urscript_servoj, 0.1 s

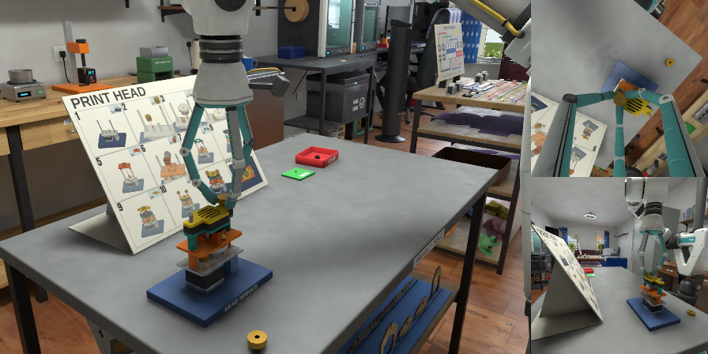R joints 130 -4 -114 81 -50 74 153, 450 195 141, 0 0 -100, -15 99 0, 20, tips 0 -16 199, 15 9 199, -14 8 199. Torso joints 279. Base. Camera -46 624 415, 65 -68 -34, -72 -69 0
servoj([2.2699, -0.0687, -1.9902, 1.4056, -0.8801, 1.2957, 2.6680])
rq_move(226)
set_thumb([0.000, -0.016, 0.199])
set_index([0.015, 0.009, 0.199])
set_middle([-0.014, 0.008, 0.199])
set_torso([0.279])
set_base([0.000, 0.000, 0.0000])

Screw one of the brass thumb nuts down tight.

servoj([2.2175, -0.0545, -1.9247, 1.3960, -0.9523, 1.3424, 2.2657])
rq_move(224)
set_index([0.016, 0.008, 0.199])
set_middle([-0.015, 0.009, 0.199])
set_base([0.000, 0.000, -0.0001])
